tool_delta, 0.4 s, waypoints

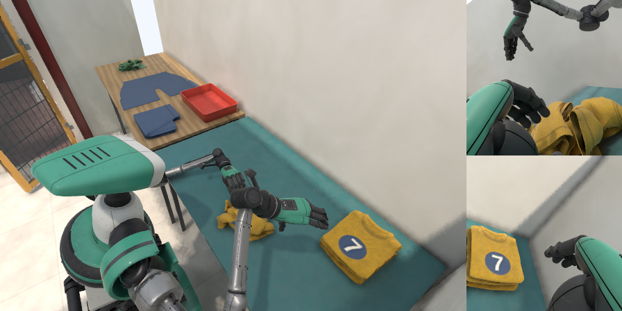R 182 619 405, 34 94 2, 94 -34 8, 96, tips 15 -12 123, 21 106 124, 4 106 125, -13 107 122, -28 104 102. L -15 846 700, 29 65 -71, -26 76 59, 46, tips 15 -16 124, 21 -77 125, 4 -78 125, -12 -78 122, -27 -80 109. Base. Camera 1717, -1 66 75, 100 2 0

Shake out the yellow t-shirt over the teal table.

R500500500 L502486523501500500501t500500500i500500500m500500500r500500500l500500500 B500500500
